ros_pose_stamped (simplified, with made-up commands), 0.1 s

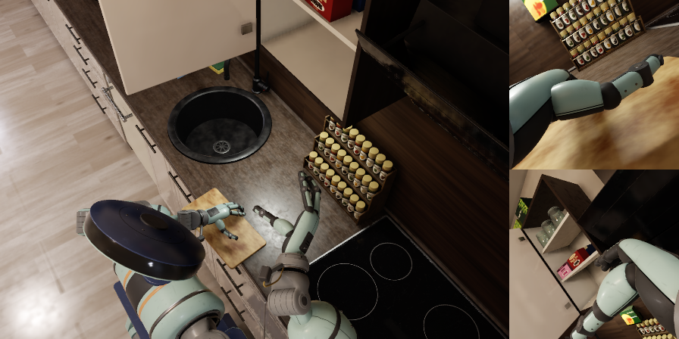R 305 -130 792, 11 99 -6, 91 -8 41, 96, tips 15 -12 123, 21 106 124, 4 106 125, -13 107 122. L 403 288 3, 40 -9 -91, -92 -4 -40, 58, tips 113 -34 63, 21 -104 125, 4 -108 125, -13 -108 121. Camera -54 -583 1639, 33 51 -80, 83 -55 -1
right_pose: {position: {x: 0.3052, y: -0.1300, z: 0.7923}, orientation: {x: -0.431, y: -0.587, z: -0.595, w: 0.340}}
right_gripper: {position: 0.0960}
right_thumb: {thumb_x: 0.0149, thumb_y: -0.0120, thumb_z: 0.1231}
right_index: {index_x: 0.0211, index_y: 0.1056, index_z: 0.1242}
right_middle: {middle_x: 0.0039, middle_y: 0.1063, middle_z: 0.1253}
right_ring: {ring_x: -0.0126, ring_y: 0.1067, ring_z: 0.1216}
left_pose: {position: {x: 0.4032, y: 0.2878, z: 0.0029}, orientation: {x: -0.698, y: 0.685, z: -0.176, w: 0.111}}
left_gripper: {position: 0.0575}
left_thumb: {thumb_x: 0.1128, thumb_y: -0.0336, thumb_z: 0.0633}
left_index: {index_x: 0.0213, index_y: -0.1044, index_z: 0.1246}
left_middle: {middle_x: 0.0039, middle_y: -0.1078, middle_z: 0.1250}
left_ring: {ring_x: -0.0127, ring_y: -0.1078, ring_z: 0.1212}

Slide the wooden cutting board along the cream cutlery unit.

right_pose: {position: {x: 0.3049, y: -0.1299, z: 0.7924}, orientation: {x: -0.430, y: -0.587, z: -0.596, w: 0.340}}
left_pose: {position: {x: 0.4082, y: 0.2890, z: 0.0234}, orientation: {x: -0.667, y: 0.702, z: -0.212, w: 0.132}}
left_gripper: {position: 0.0748}
left_thumb: {thumb_x: 0.0457, thumb_y: -0.0069, thumb_z: 0.1206}
left_index: {index_x: 0.0214, index_y: -0.0949, index_z: 0.1256}
left_middle: {middle_x: 0.0039, middle_y: -0.0950, middle_z: 0.1255}
left_ring: {ring_x: -0.0123, ring_y: -0.0953, ring_z: 0.1216}
